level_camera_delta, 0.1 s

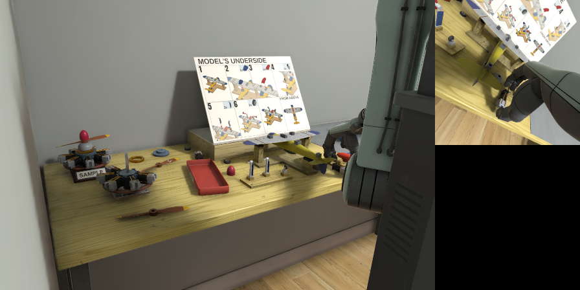R 393 359 949, 10 99 12, -41 -7 91, 63, tips 19 15 149, 31 97 150, 8 97 150, -14 48 79. Camera 1196, 1 31 95, 100 -2 0

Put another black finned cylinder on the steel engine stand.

R500505501500501500500t500500500i500500500m500500500r500500500
